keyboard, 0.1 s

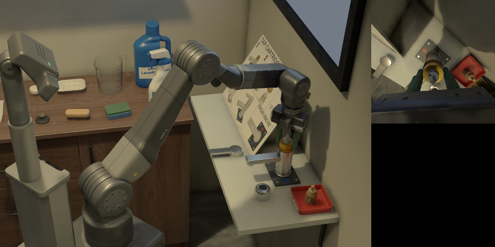R 345 1184 1527, 0 100 0, 83 0 -56, 46. Base. Camera 2183, 1 59 81, 100 -1 0

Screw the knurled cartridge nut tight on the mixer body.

> x10
